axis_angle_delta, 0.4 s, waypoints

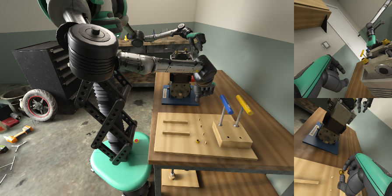R 477 -184 897, 2 3 -100, 38 93 3, 3, tips 17 33 106, 18 58 108, 7 43 71, -10 40 63, -22 40 57. L 536 156 1043, 30 -50 -81, -37 72 -59, 7, tips 15 -32 124, 15 -62 125, 6 -44 74, -10 -40 66, -22 -39 60. Base. Camera 313 -736 1242, -11 85 -51, 99 9 -6

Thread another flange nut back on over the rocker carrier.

right position: -1.7 6.9 8.0; rotation: 0.02 -0.02 1.00 6.2; gripper: 0.1; thumb: 0.0 0.1 -0.1; index: 0.0 -0.2 -0.1; middle: 0.0 0.0 0.0; ring: 0.0 0.0 0.0; little: 0.0 0.0 0.0
left position: 0.0 0.0 0.1; gripper: 0.7; thumb: 0.0 0.0 0.0; index: 0.0 0.0 0.0; middle: 0.0 0.0 -0.1; ring: 0.0 0.0 0.0; little: 0.0 0.0 0.0
